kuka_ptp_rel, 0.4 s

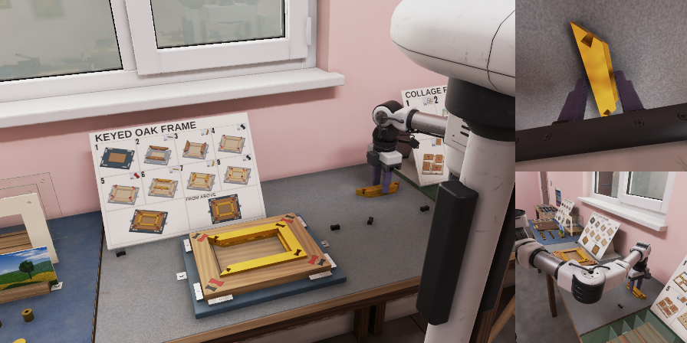R joints 64 82 -90 93 -98 90 118, 761 -164 26, 0 0 -100, -100 0 0, 39. Torso joints 623. Base. Camera -177 466 613, 87 -23 -44, -28 -96 -5

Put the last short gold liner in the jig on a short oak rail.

PTP_REL {A1 -0.01, A2 -0.02, A3 -0.02, A4 -0.02, A5 -0.01, A6 0.00, A7 0.24}
GRIP(0.0)
